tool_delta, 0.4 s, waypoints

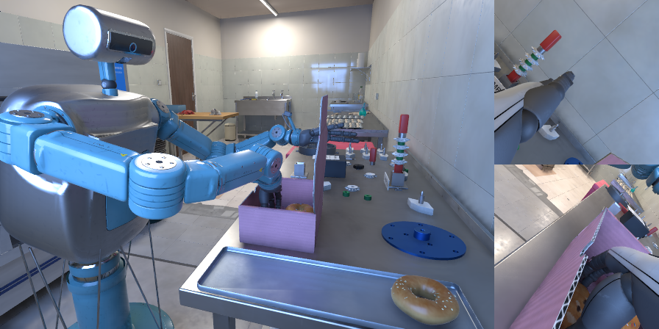R 60 363 778, 0 100 0, 34 0 94, 79, tips 15 1 124, 21 94 125, 4 95 125. L 283 165 939, 31 -2 -95, -95 -7 -31, 30, tips 56 -104 74, 27 -144 97, 4 -153 102. Base. Camera 380, 0 26 97, 100 2 0

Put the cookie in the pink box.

R501500487500500500505t500497500i500503500m500503500 L500500500500500500501i500500500m500500500 B500500500
